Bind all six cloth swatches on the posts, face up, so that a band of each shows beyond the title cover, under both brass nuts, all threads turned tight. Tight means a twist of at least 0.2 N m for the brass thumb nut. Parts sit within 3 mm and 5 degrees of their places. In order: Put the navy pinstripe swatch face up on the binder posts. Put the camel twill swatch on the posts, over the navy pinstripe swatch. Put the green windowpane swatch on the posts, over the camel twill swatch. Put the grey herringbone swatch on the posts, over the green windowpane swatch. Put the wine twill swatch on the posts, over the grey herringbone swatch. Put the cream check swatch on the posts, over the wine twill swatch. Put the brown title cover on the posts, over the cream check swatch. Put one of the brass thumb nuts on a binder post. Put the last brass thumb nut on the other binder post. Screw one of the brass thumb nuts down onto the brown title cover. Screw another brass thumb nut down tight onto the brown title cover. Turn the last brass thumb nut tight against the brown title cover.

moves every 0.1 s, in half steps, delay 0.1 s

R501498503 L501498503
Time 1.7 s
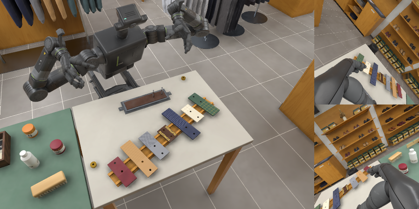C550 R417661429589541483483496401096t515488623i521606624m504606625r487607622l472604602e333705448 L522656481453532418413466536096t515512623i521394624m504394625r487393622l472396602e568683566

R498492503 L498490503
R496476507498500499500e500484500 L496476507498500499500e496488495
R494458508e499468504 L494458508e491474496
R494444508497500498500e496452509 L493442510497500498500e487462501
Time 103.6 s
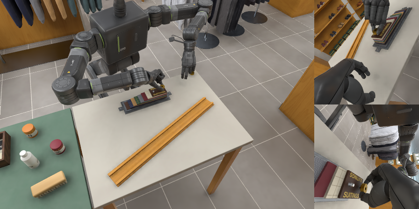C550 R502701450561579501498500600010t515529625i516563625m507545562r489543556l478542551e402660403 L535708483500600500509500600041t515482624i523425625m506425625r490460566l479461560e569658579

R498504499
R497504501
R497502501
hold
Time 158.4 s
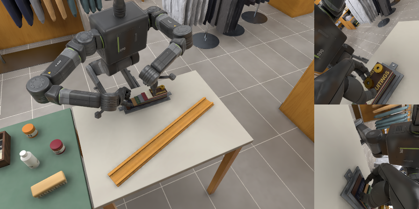C550 R460712432557578525460500592012t514528624i515568625m506543573r490541565l479540559e371666411 L491702445500600501503501400039t518480624i524425625m506427625r490459561l478459555e528648483

L499494502500498500500i500502500m501501500r500500504l500500503
L499488502500494500500i500504500m500502500r500500502l500500502
L501480503500488500500r500500502l501501503
L501472503500482500500i500501500
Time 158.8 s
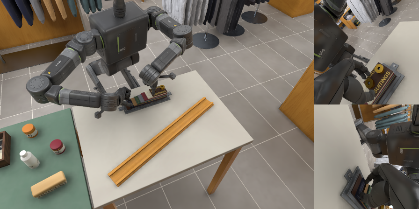C550 R460712432557578525460500592012t514528624i515568625m506543573r490541565l479540559e371666411 L491700445500600501507501400036t516479624i524427625m506428625r491460565l478460558e529648483

L503470503500464500500
L507474505500434500500e539490525
L514484508498408499500e565494542
L518492508498394499500e578494556
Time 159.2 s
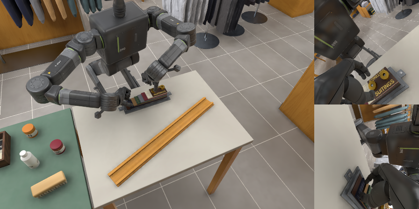C550 R460712432557578525460500592012t514528624i515568626m506543573r490541565l479540559e371666411 L492696445501600500547500412036t516479624i524428625m506428625r490460566l479461560e536646488

L520496510499388502500e587496571
L518498510499386502500e586490581
L520498510500384500500e582486590
L518498510500384500500e570472596
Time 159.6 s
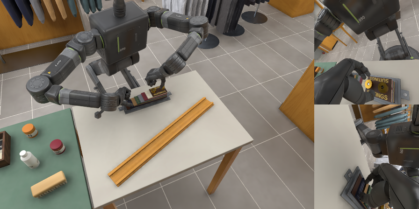C550 R460712432557578525460500592012t514528624i515568625m506543573r490541565l479540559e371666411 L496695447501600501596499471036t516479624i524428625m506428625r490460566l479461560e553643503

L520498510499384502500e559464598
L520498510497384501500e541444595
L518498510498392499500e519428584
L516496509498402499500e492406562
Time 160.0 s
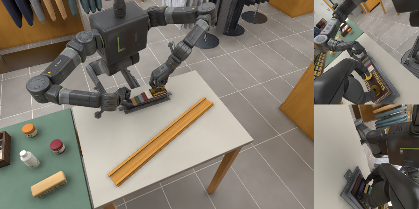C550 R460712432557578525460500592012t514528624i515567625m506543573r490541565l479540559e370666411 L500695448501600501588499548036t516479624i524428625m506428625r490460566l479461560e561633522

L514498508499410502500e465390542
L512498507499422502500e448390526
L508498506500436500500e443408511
L505498504500460500500
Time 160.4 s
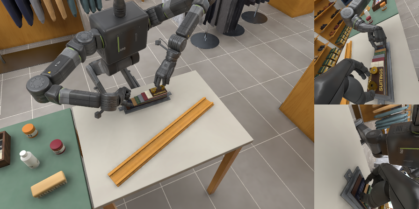C550 R460712432557578525460500592012t514528624i515567625m506543573r490541565l479540559e371666411 L503695450500600500549500587036t516479624i524428625m506428625r490460566l479461560e553612528

hold
hold
hold
hold
hold
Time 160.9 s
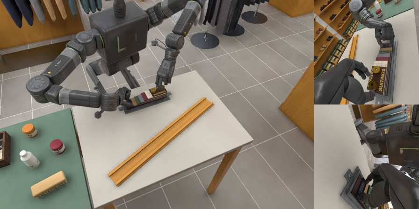C550 R460712432557578525460500592012t514528624i515567625m506543573r490541565l479540559e371666411 L503695450500600500543500590036t516479624i524428625m506428625r490460566l479461560e551609528

L497498501
hold
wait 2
L501510503t499499500e504506495
L501522503t500493499i500503500m500503500r500500499l500500499e506512490
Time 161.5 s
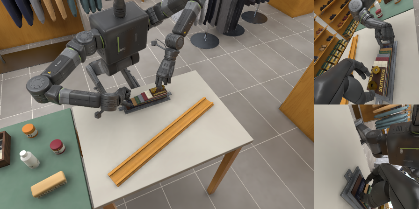C550 R460712432557578525460500592012t514528624i515567625m506543573r490541565l479540559e371666411 L503695450500600500543500590036t516479624i524428625m506428625r490460566l479461560e551609528

L501528503t500498500i500502500m500502500r499500500l500501500e507516488
L499526502t500494499i500503499m500503499l500500499e505516487
L499516502t500502500i500501500m500500501r500500501l500500501
Li500500501
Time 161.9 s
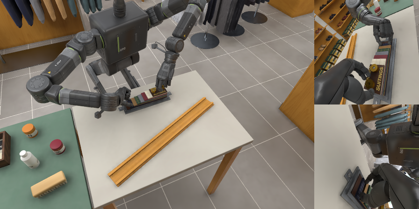C550 R460712432557578525460500592012t514528624i515567625m506543573r490541565l479540559e371666411 L503701450500600501543499590029t515474624i524431625m506430625r490460566l479461559e552612525

Li500499501m500499501
L499498502
hold
Lt500496501i500506500m500506500
Lt500490501e509508504
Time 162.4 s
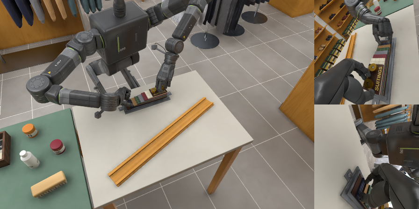C550 R460712432557578525460500592012t514528624i515568625m506543573r490541565l479540559e371666411 L503701450500600501543500590031t515476624i524431626m506431626r490460566l479461560e552612525

Li500506499m500506499
Lt500499499i500504499e514516504
Lt500493497i500504499m500504498r500500499l500500499
Lt501483494i499508498m500508497r500500497l501500497
